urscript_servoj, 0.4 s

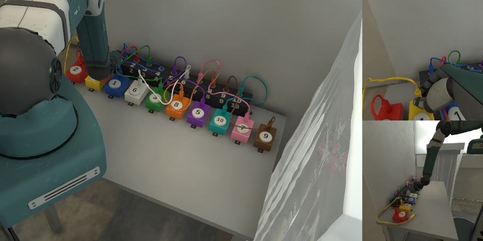R joints -51 90 77 -41 62, 436 519 796, -11 71 -70, 99 10 -6, 3, tips 15 34 124, 16 59 125, 7 45 63. Torso joints 832. Base. Camera -12 -411 1653, 46 48 -75, 79 -60 9
servoj([-0.8861, 1.5786, 1.3397, -0.7120, 1.0848])
rq_move(248)
set_thumb([0.015, 0.034, 0.124])
set_index([0.016, 0.059, 0.125])
set_middle([0.007, 0.045, 0.063])
set_torso([0.832])
set_base([0.000, 0.000, 0.0000])

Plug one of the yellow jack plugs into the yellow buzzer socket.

servoj([-0.8860, 1.5897, 1.3264, -0.7064, 1.0844])
rq_move(255)
set_thumb([0.018, 0.059, 0.114])
set_index([0.021, 0.034, 0.115])
set_middle([0.007, 0.045, 0.062])
set_base([0.000, 0.000, -0.0001])
